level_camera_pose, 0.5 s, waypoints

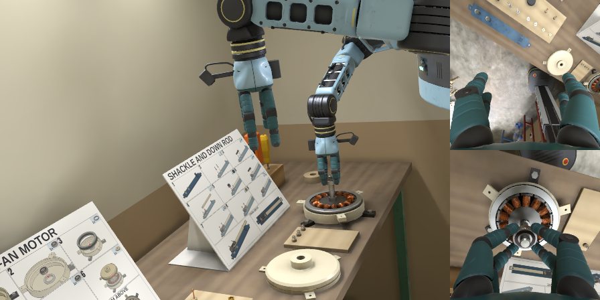R 227 562 1525, 0 100 -1, -27 -1 -96, 17, tips 19 -17 130, 19 17 131, -19 18 130, -19 -18 131. L 26 242 946, 0 100 0, -3 0 100, 112, tips 19 66 131, 19 -66 131, -19 -66 131, -19 66 131. Base. Camera 677, -4 27 96, 99 16 0
R557641631500600499473499404017t500500500i500500500m500500500r500500500 L507560487500600500497500600112t500500500i500500500m500500500r500500500 B500500500

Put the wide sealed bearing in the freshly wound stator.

R557652631500600499473499404002t500507498i500489496m500488496r500511496
